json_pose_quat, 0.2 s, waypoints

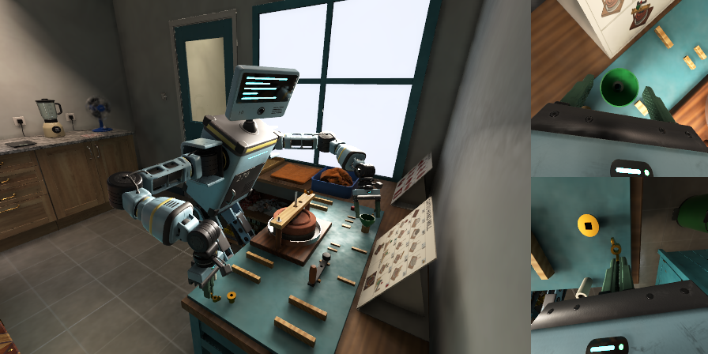R 350 -548 48, -1 0 -100, 15 -99 0, 3. L 684 141 97, 28 -38 -88, -81 -59 0, 86. Base. Camera 800 -944 651, -49 79 -35, 85 53 1
{"right": {"position": [0.350, -0.548, 0.048], "rotation": [0.001, 0.997, 0.074, -0.003], "gripper": 0.003}, "left": {"position": [0.684, 0.141, 0.097], "rotation": [0.109, 0.864, -0.441, 0.216], "gripper": 0.086}, "base": [0.000, 0.000, 0.000]}

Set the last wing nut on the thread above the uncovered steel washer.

{"right": {"position": [0.354, -0.527, 0.081], "rotation": [0.002, 0.996, 0.092, -0.003], "gripper": 0.000}}
